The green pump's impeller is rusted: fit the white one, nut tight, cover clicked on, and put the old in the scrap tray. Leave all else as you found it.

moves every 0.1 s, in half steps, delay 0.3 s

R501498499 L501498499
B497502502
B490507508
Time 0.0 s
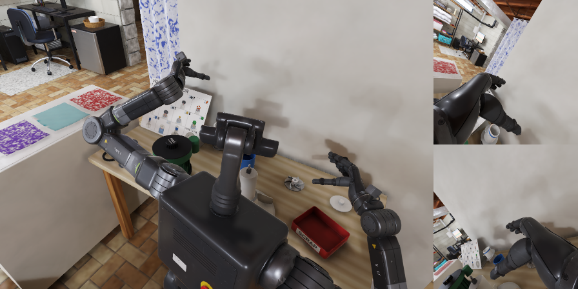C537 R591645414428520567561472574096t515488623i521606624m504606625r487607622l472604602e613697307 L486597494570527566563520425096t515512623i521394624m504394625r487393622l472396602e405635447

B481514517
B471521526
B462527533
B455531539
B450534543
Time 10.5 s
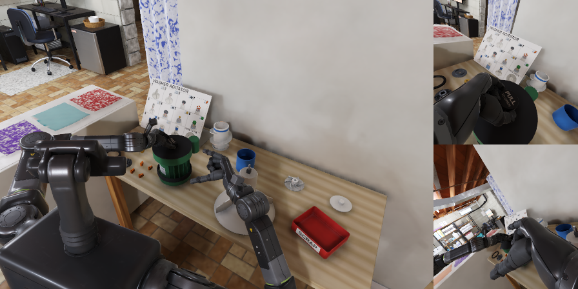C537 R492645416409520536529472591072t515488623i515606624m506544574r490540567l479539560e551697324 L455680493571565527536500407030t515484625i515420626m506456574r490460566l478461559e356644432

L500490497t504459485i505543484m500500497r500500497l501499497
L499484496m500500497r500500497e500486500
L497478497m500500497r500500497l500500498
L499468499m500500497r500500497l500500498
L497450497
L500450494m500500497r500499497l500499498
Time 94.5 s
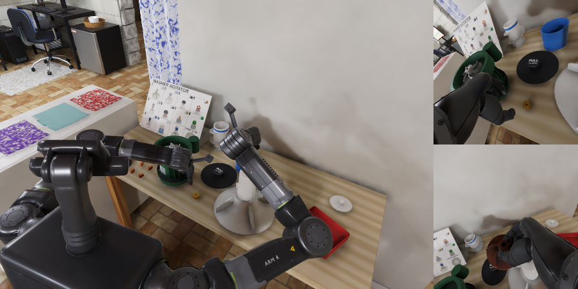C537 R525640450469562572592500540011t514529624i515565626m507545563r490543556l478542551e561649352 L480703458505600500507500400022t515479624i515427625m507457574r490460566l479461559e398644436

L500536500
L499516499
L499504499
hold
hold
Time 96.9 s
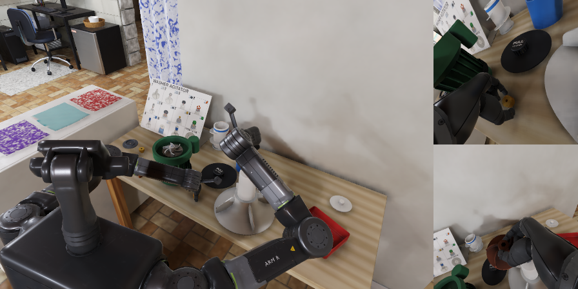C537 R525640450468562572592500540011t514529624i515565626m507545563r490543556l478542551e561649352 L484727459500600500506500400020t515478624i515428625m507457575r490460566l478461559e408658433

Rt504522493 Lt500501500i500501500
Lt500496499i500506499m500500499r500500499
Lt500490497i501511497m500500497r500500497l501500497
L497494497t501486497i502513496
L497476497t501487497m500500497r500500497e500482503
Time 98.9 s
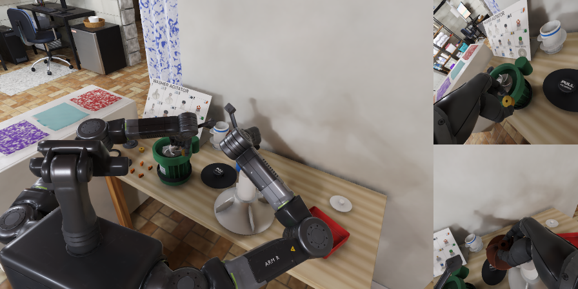C537 R525640450468562572592500540011t515529624i515565625m507545563r490543556l478542551e561649352 L471675475500600499544500410011t515472624i515437625m507456563r490458557l478458551e405631434

L464516541501488499500e500510503
L480524520500494500500
L491518506
hold
hold
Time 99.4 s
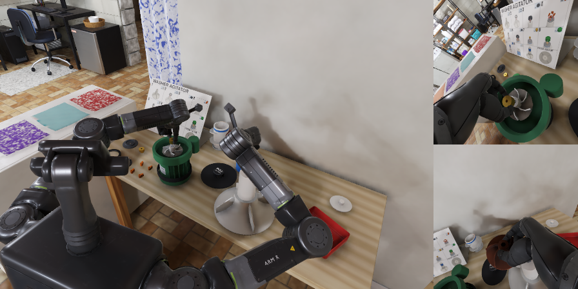C537 R525640450468562572592500540011t515529624i515565625m507545563r490543556l478542551e561649352 L457676493500600499561500420011t515472624i515437625m507456563r490458556l478458551e402632434

hold
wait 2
L500500497
L501502496
L500506497
L497506497
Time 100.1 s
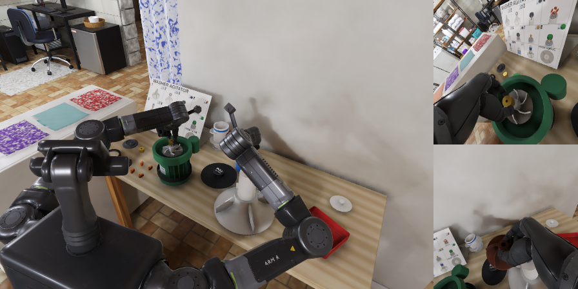C537 R525640450468562572592500540011t515529624i515565625m507545563r490543556l478542551e561649352 L456679494499600499561500421011t515472624i515437625m507456563r490458556l478458551e402633435

Rt502522493 L497506497
L497506497
L499506499
L499506499
L497496497
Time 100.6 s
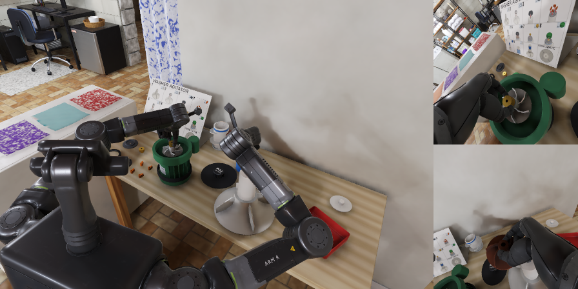C537 R525640450468562572592500540011t515529624i515565625m507545563r490543556l478542551e561649352 L456681493499600499561500421011t515472624i515437625m507456563r490458556l478458551e402634435

hold
L499498499
hold
hold
hold
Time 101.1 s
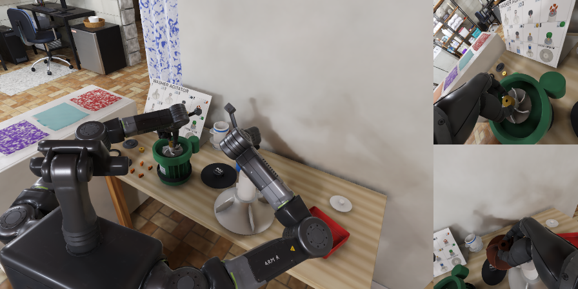C537 R525640450468562572592500540011t515529624i515565625m507545563r490543556l478542551e561649352 L456681494499600499561500421010t516471624i515436625m507456563r490458556l478458551e402635435

L497498497501516499500t500484495i503517494r500499500
L497498497501536499500t502475491i505526490
L499498499501562499500t502473489i505528488
L499498499500584500500t502472489i506529488
L497498497500598500500i505529488e409506505
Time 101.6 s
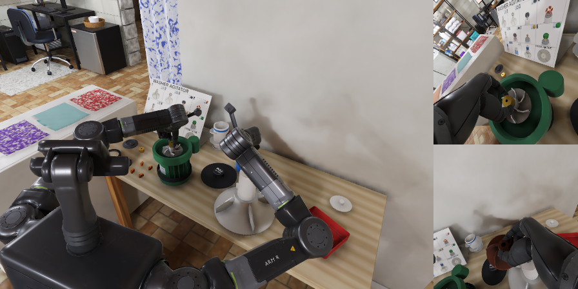C537 R525640450468562572592500540011t515529624i515565625m507545563r490543556l478542551e561649352 L456681494500600500555500416010t516471624i515436625m507456563r490457556l478458551e400635435

L497498497499596499500i506528488
L497498500500574497500t501475491i505526489
L499498499500546497500t500482494i503519493
L499498499501510499500t500494498i501507498
L499498499500474500500t500501500i500499500e516488499
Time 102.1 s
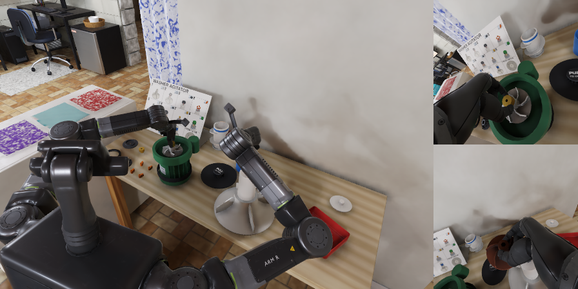C537 R525640450468562572592500540011t515529624i515565625m507545563r490543556l478542551e561649352 L456681493500600500482500402009t516470624i515437625m507456563r490457556l478458551e380636437

L499498499500438500500i500499500
L499498499500414500500t500495499i501505499m499501511r500503510l500503509
L499500499500404500500t502481495i503518494m499501509r500503507l500502507
L499498499500402500500t504470490i505528489m500500503r500501503l500500502
L499498499500422500500t504467487i505531486m500500497r500500497l501499498e585496489
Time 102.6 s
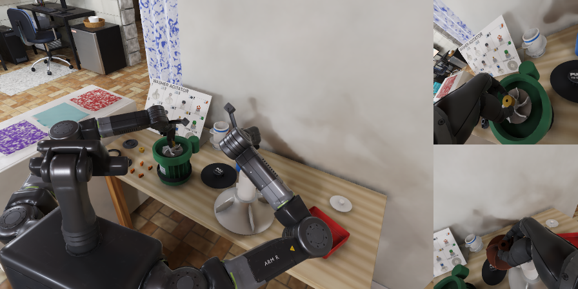C537 R525640450469562572592500540011t515529624i515565625m507545563r490543556l478542551e561649352 L456681494501600500499500400013t515473624i515434625m507456563r490457557l479458551e380635437

L497498497500452500500l501499498
L497498497501490501500t505468487i506530487m500500497r500500497l501499498
L499498499499526501500t505469487i504529487m500500497l500500498
L497498500499566501500t505470488m500500497r500499497l500500498
L497498500500598500500t505473490i505526489m500500497l500500498
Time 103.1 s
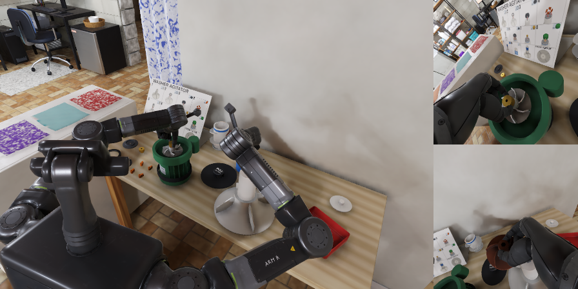C537 R525640450468562572592500540011t515529624i515565625m507545563r490543556l478542551e561649352 L456681493501600501559500419009t514470624i517437625m506457568r490460561l479459555e399634435

L497500500501612499500t504475491i504524491m500499498l500499498e398512505
L497500500499614499500t502477492i504522492r499499498
L499498499499608499500t501478493i503521493m500499499l500499499
L500500497500602497500i501521492m500499499r500499499e452522497
L499500499500596497500r500499499
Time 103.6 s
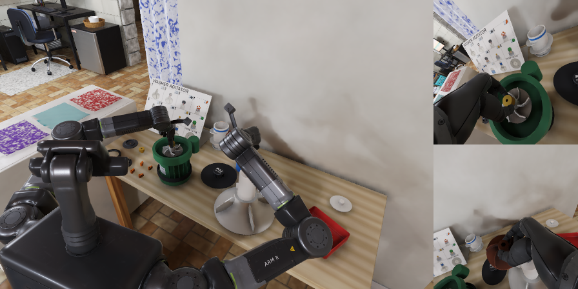C537 R525640450468562572592500540011t515529624i515565625m507545563r490543556l478542551e561649352 L456681493499600500489500401009t517471624i518436625m506456564r490459557l478459552e382636437

L499498499501592499500t500481493i503519493
L499498499500590500500t500483494i503517494
L500498497500590500500t499483495
L499498499500592500500t500479493i504522492
L499498499501582499500t500475491i505526490
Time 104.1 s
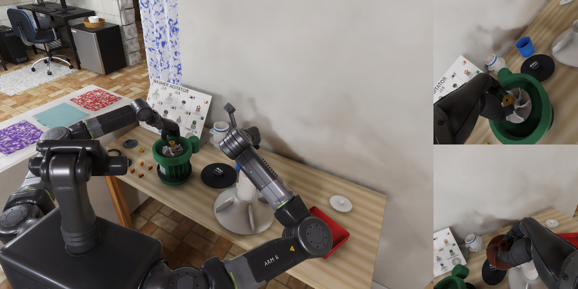C537 R525640450469562572592500540011t515529624i515565625m507545563r490543556l478542551e561649352 L456681494500600500412500452010t518470624i515436625m506455563r490457556l478458551e373643437

L499498496501566499500t500473490i505527489
Lt500486496i499516495
L499498496501496501500t504501500i495502499
L496498501501458501500t504501500i500498500e449500503
L497498500501430501500t503501500i499498500
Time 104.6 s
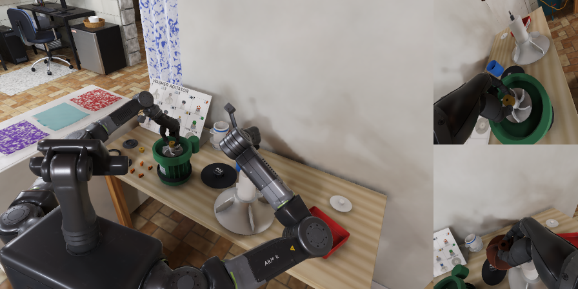C537 R525640450469562572592500540011t515529624i515565625m507545563r490543556l478542551e561649352 L456681493501600499401501511009t513470624i518436625m506455563r490457556l478458551e387645437

L496498499500412500500t502501500i499498500
L497496497501410499500t501502500i499498500
L499496496501410499500t499504500i499496500m500501504r500500503l501502502
L501498496501410499500m500501506r500501503l500501503
L503498497499408499500t498503500i500498500m500500506r500502507l501502506e516500502
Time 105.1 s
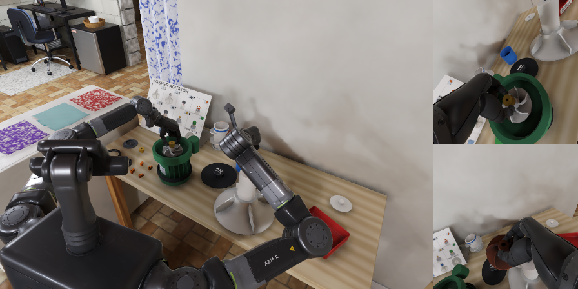C537 R525640450468562572592500540011t515529624i515565625m507545563r490543556l478542551e561649352 L456681494500600499408499461014t517473624i515433626m506455563r490457556l478458551e376644437

L501498499499404499500m500500504r500500504l500501504
L500498497500394500500r500501503
L499496499501388501500t499497500i500504500m500501505r500501504l500501503
L501496499501386501500t499495500i500506500
L500498497500390500500i500506500
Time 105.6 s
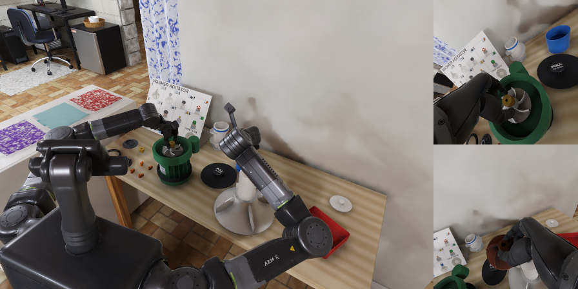C537 R525640450469562572592500540011t515529624i515565625m507545563r490543556l478542551e561649352 L456682494501600499468500405020t516477624i515429626m507456570r490459562l478460557e374641437

L499498496500412500500t501500500
L497498497499442501500t501493498i501508497m500499499r500500499l501499499
L497500497499484501500t502479494i503520493m500500497r500500497l501499498
L497500497499524501500t503469488i505529487m500500497l501500497e482496504
L497498497500566500500t504469488i506530487m500500497r500500497l500500497
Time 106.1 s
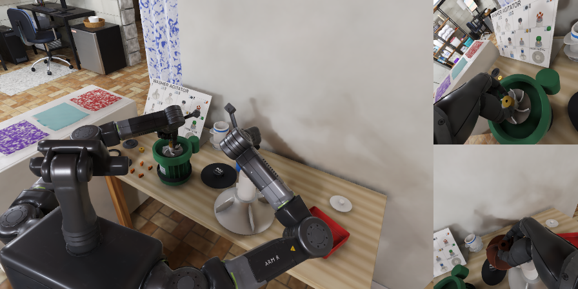C537 R525640450468562572592500540011t515529624i515565625m507545563r490543556l478542551e561649352 L456681494501600501554501416013t515474624i515435626m507457574r490460566l478461559e396639436

L496498499500598500500t503470488m500500497r500500497
L496498499500612500500m500500497r500500497l501499498e400510504
L497498497500614500500m500500497r500500497l501499498
L497498497499608499500t502472489i505527488m500500497l500499498
L496498499499602499500t502474490i505526489m500500497r500499497l500500498e449512494
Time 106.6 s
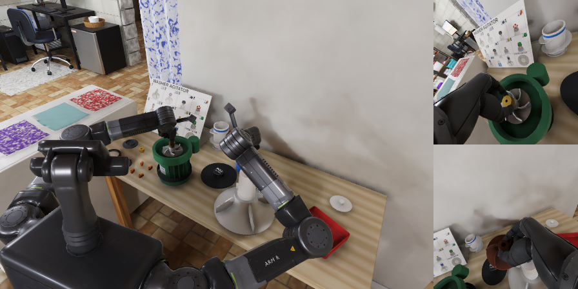C537 R525640450468562572592500540011t515529624i515565625m507545563r490543556l478542551e561649352 L456681494500600501510501400009t516471624i515437625m507457569r490460561l479461555e388640437

L496498499499598499500t501476491i504525490m500500497l500500498
L496498499501592499500t501477492i504524490l500499498
L496498499500592497500m500499498r499499499
L497498500499594499500t500478492i504523491
L497498500500594500500r500498499
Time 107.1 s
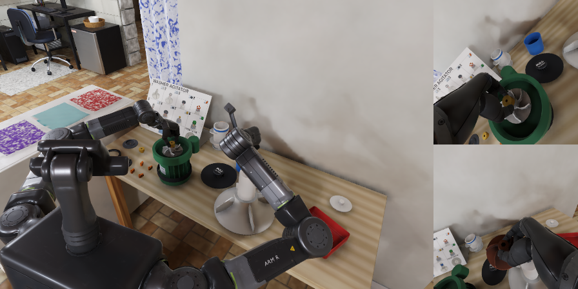C537 R525640450468562572592500540011t515529624i515565625m507545563r490543556l478542551e561649352 L456681493500600500421500439009t516470624i515437625m507456564r490459557l479459552e372644436

L497498500500582500500
L497498500499562499500t499479493
L497498500499530499500t500490498i502511497
L496498499500492500500t499500500i500499500r500501500
L494498500501456501500t500501500e442504501
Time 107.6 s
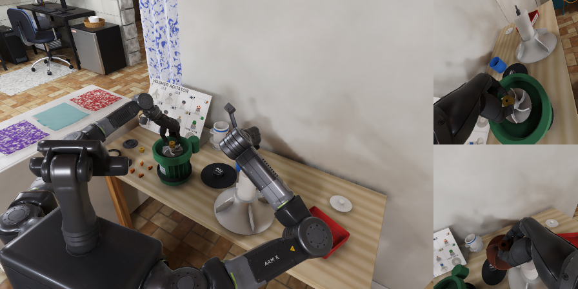C537 R525640450469562572592500540011t515529624i515565625m507545563r490543556l478542551e561649352 L456681493500600500400500504009t517470624i515437625m507455563r490457556l478459551e384647437

L494498500500428500500i500498500
L497498497499412499500t500502500i500499500
L499498496500408497500t500503500i500499500
L500498497501412499500t499505500i500497500m500501505r499500503l500502502e470474496
L500498497500408500500i500496500m500501506r500501504l500502505e492482497
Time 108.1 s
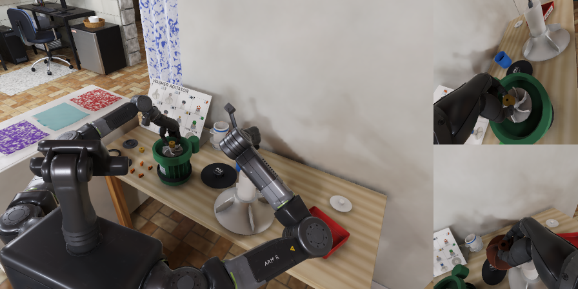C537 R525640450468562572592500540011t515529624i515565625m507545563r490543556l478542551e561649352 L456681494500600500403500475013t517472624i515433626m507455563r490458556l478459551e379646437

L501496496500404500500t499502500i500497500m499500506r500501507l500501504e520508503
L503498497499400499500i500499500m499500506
L501498499500392500500m500500502r500500504l501500502
L499498499500386500500t499496500i500505500m500500504r500500503l501501504
L500496497500384500500i500506500
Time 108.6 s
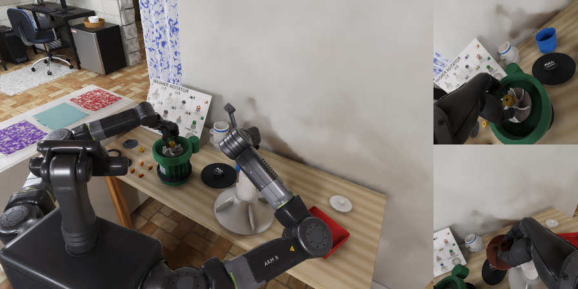C537 R525640450469562572592500540011t515529624i515565625m507545563r490543556l478542551e561649352 L456682493500600500453500412020t516477624i515429626m506456569r490460562l478460555e373644437

L500496497499392501500t500496500i500506500l500500502
L499498496500418503500t501500500i500502499
L499498496500444503500t501491498i501509497m500500499r500500499l500500499
L497500497499474501500t502480494i503520493m500500497r500500497l500500498
Lt503470489i505529488l501500497
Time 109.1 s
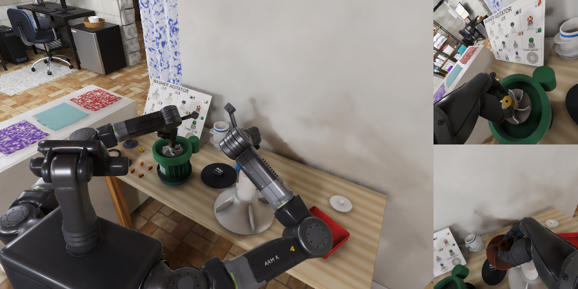C537 R525640450469562572592500540011t515529624i515565625m507545563r490543556l478542551e561649352 L456681494501600501547500411014t515474624i515434626m506457574r490460566l479461559e393642437

Lm500500497r500500497
L499498496500500500500t503470489i505528488m500500497r500500497l501499497
Lm500500497r500500497
Lm500500497r500500497l500500498
L497498497500504500500i505529487m500500497r500500497l500500498
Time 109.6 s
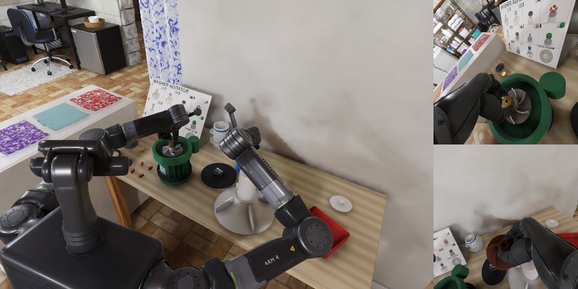C537 R525640450468562572592500540011t515529624i515565625m507545563r490543556l478542551e561649352 L456681494500600501561500421009t515471624i516438624m506456571r490460562l479461556e402642436

L497498497500518500500e480494503
L497500497500540500500t503473489i505528487m500500497r500499498l500499498
L497500497499574499500
L497500497499602499500
L497500497500614500500i505528488m500499498r499499499l500499499e398512502
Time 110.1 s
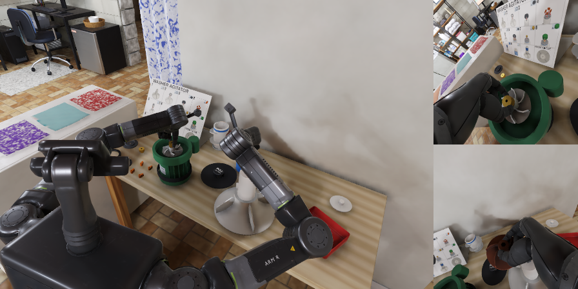C537 R525640450468562572592500540011t515529624i515565625m507545563r490543556l478542551e561649352 L456681494500600501554501416009t515470624i516437625m506456566r490460558l479460553e400642436

L497500497500614500500
L497498497499608499500t502472489i505529487r499499499
L497500497499604499500e456512495
L497500497500598500500
L496498499501594499500
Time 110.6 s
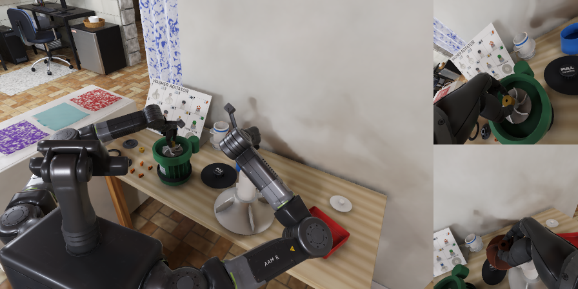C537 R525640450468562572592500540011t515529624i515565625m507545563r490543556l478542551e561649352 L456681493500600500457500410009t515470624i517437625m507455563r490458556l478459551e375645437

L497498500499592499500
L497498500499594499500t505472489r500499499
L497498500499592499500
L497500500499576499500
L497498497500554500500t503477492i503524490
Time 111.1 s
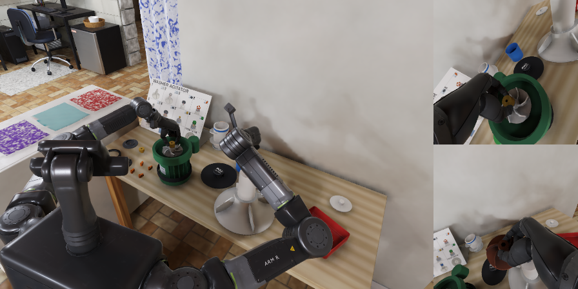C537 R525640450469562572592500540011t515529624i515565625m507545563r490543556l478542551e561649352 L456681493500600500406499465009t515470624i517437625m507455563r490458556l478459551e374648437

L497498497500518500500t500491497i500509497
L497498497500482500500t499500500i499500500
L496498499500446500500t501501500i497498500e434510498
L496498499500418500500t501501500i499498500
L497498497500406500500t501502500i500498500
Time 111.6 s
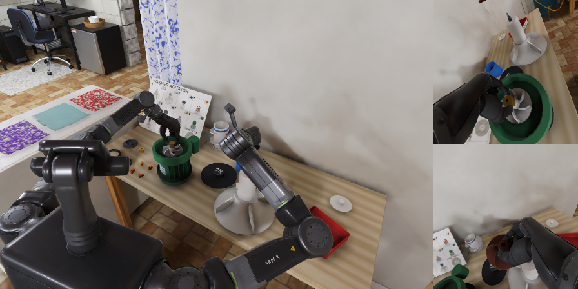C537 R525640450468562572592500540011t515529624i515565625m507545563r490543556l478542551e561649352 L456681494500600499400500509010t515471624i519437625m507455563r490457556l478459551e390647437

L499500496501406499500t501505500i500497500m500500501r500501501l500500501
L500498497501408499500t500505500i499496500m500501505r500502504l500501504
L501496499500402500500i498496500m500501506l501503504e508506500
L501496499500398500500i498499500m500500506r500501507l501502505
L501500499500392500500t500500501m500500506l500500503
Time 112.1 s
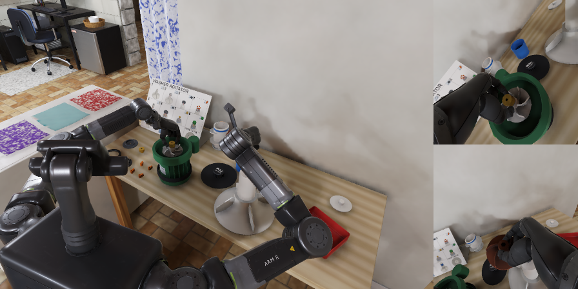C537 R525640450468562572592500540011t515529624i515565625m507545563r490543556l478542551e561649352 L456682493500600500420500440017t516475624i517431625m507455563r490458556l478459551e373647437

L500496497500388500500i500502500m500500506r500500505l500500504
L500496497500384500500t500495500i500505500
L500496497500386500500t500494500i500505500
L500498497501406501500i500505500
L499498496500434503500t500499500i500502500
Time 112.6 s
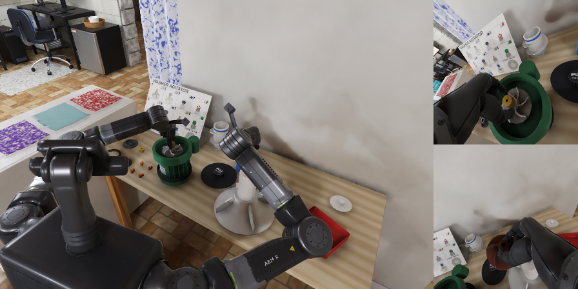C537 R525640450469562572592500540011t515529624i515565625m507545563r490543556l478542551e561649352 L456682494501600500504500400019t515477625i515430626m507456574r490460565l478461558e381646437

L497498497499476501500t501489497i502512497m500500498r500500499l501500499
L497498497499516501500t502477492i504523491m500500497r500500497l501500497e484496501
L496498499500558500500t503470488i505530486m500500497
L497498497499594499500i504528487m500500497r500500497l501500497
L497498497499612499500t503470488i504529487m500500497r500500497e398512505
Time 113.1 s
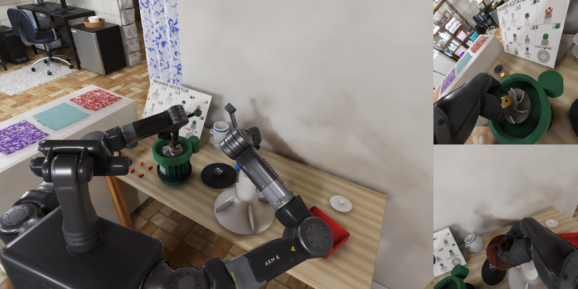C537 R525640450468562572592500540011t515529624i515565625m507545563r490543556l478542551e561649352 L456682494500600501556501417010t516471624i516436625m507456573r490459565l479461559e401645436

L497498497500614500500m500500497l501499498
L497498497500610500500m500500497r500500497l500499498
L496498499499604499500e451510495
L497498500499600499500t503472489i505528488m500500497r500499497l500500498
L497498500500596497500t502474490i504527489m500500497l500499498
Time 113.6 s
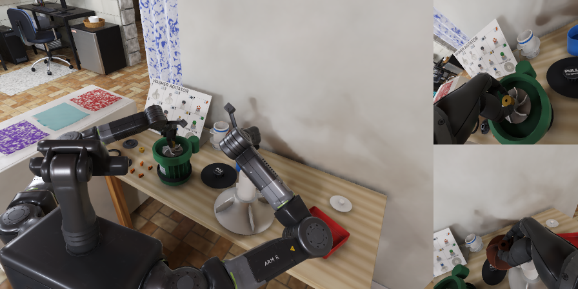C537 R525640450468562572592500540011t515529624i515565625m507545563r490543556l478542551e561649352 L456682493500600500473500404009t516470624i516436625m507456568r490460561l479460554e380647437

L497498500500594497500t502475490i505526489m500500497r500499498
L497498500500594497500t501476491i504525490m500499498r500499498
L497498500500596500500m500499498l500499499
L497498500500584500500t500477491i504524490r500499499
L499498499499564499500t499478492i504523491
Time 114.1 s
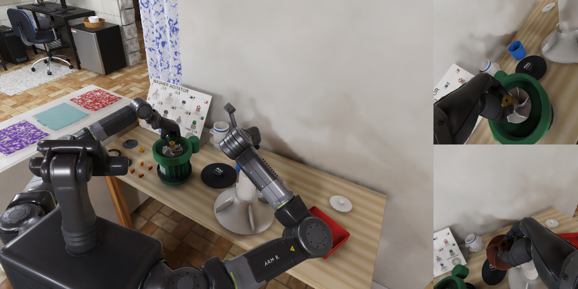C537 R525640450469562572592500540011t515529624i515565625m507545563r490543556l478542551e561649352 L456682493500600500409500459009t517470624i516436625m507456564r490459557l479459552e374650437

Lt499489497i502511497
L496496499500494500500t499500500i500499500m500500501
L496498499500454500500t500501500r500501500e442510501
L496498499500424500500t500501500i500499500
L497498497500410500500t500502500i500499500
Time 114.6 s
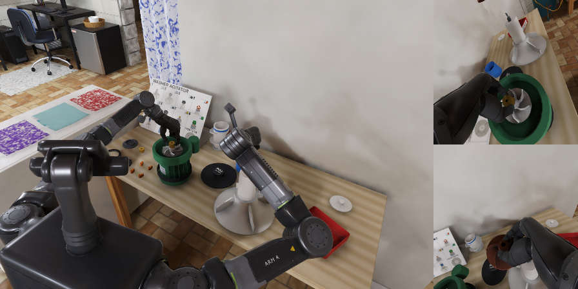C537 R525640450468562572592500540011t515529624i515565625m507545563r490543556l478542551e561649352 L456682493500600499401500511010t518471624i515436625m507455562r490458556l478458551e391648437

L499498496501406499500t500503500i500498500
L500498497500408497500t499505500i500496500m500501504r500501504l500500503
L501498496500402497500m500500506r500501503l500501503e500514500
L500498497500394500500t498502500i500498500m500500506r500501506l501502506
L501498499500388500500m499500506r500500505l500501504
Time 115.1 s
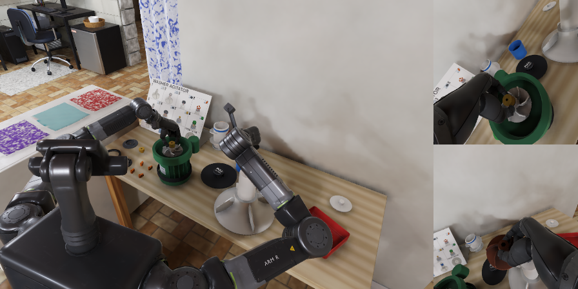C537 R525640450468562572592500540011t515529624i515565625m507545563r490543556l478542551e561649352 L456682494500600500417500444016t517474624i515432625m507455564r490459556l478458551e374649437

L501494499500386500500i500501500m499501505r500500506l501501505
L500496497500384500500t500495500i500505500
L500496497500386500500m500500502
L500498497499402501500i500506500
L499500496499426501500t500499500i500502500
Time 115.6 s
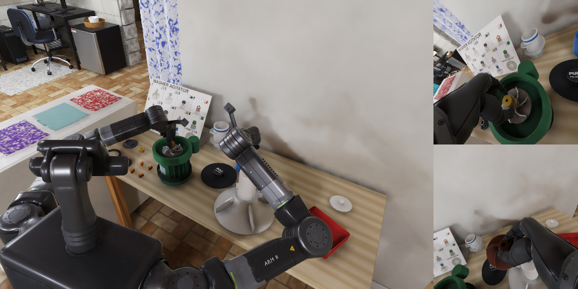C537 R525640450469562572592500540011t515529624i515565625m507545563r490543556l478542551e561649352 L456682494501600500499500400019t515477624i515429626m506457573r491460565l479460558e381649437

L497500497500468503500t501491498i501509497m500500499r500500499l500500499
L497498497500508503500t502482495i503518494m500500497r500500497l500500497
L497498497499550501500
L497498497499586499500m500500497r500500497l501500497e415506511
L497498497499608499500t501482495i502518494m500500497r499500497
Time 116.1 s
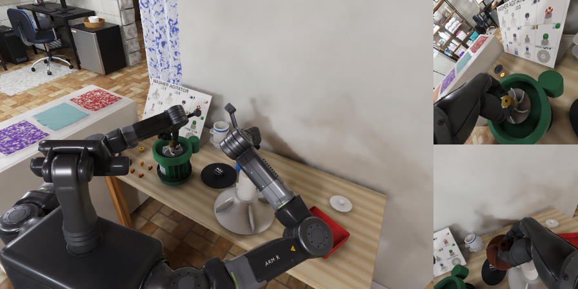C537 R525640450468562572592500540011t515529624i515565625m507545563r490543556l478542551e561649352 L456682494500600501557501418011t515472624i515435625m506456574r491460566l479461559e401648436

L497498497500614500500t502479493i503520493m500500497l500500498
L497498497500616500500t502476492i504524491m500500497r500500497l500500498
L497498497499612499500t502474490i505527489m500500497l500500498e442510495
L499498499499608499500t502471488i504530487m500500497r500499497l500499498
L497496500500602497500m500500497l500499498e490502499
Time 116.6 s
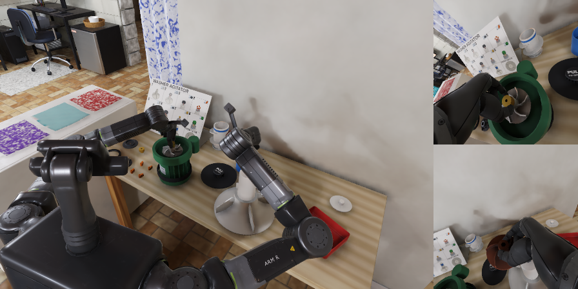C537 R525640450468562572592500540011t515529624i515565625m507545563r490543556l478542551e561649352 L456682493499600500477500403009t516471624i516436625m506456569r490460561l479461555e382650437

L497496500500598497500m500500497r500499498
L497496500500596497500m500499498r500499498l500499499
L497498500499596499500
L499498499499582499500t502473489i505528488m500499499r499499499l500499499
L499496499500562500500t501474490r499498499
